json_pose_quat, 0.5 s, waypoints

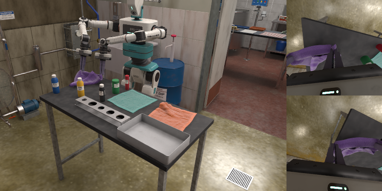R 557 -244 92, 28 2 -96, -7 100 0, 6. L 517 -67 79, 28 6 -96, -23 97 -1, 5. Base. Camera 1928 1096 791, -79 -42 -45, -49 87 3
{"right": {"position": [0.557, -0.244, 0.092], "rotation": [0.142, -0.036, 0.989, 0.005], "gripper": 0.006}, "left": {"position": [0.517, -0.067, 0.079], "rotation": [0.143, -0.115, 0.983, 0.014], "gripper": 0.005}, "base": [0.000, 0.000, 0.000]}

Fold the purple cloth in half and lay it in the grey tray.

{"right": {"position": [0.561, -0.225, 0.178], "rotation": [0.173, -0.010, 0.985, -0.001], "gripper": 0.007}, "left": {"position": [0.537, -0.044, 0.177], "rotation": [0.174, -0.069, 0.982, 0.008]}}
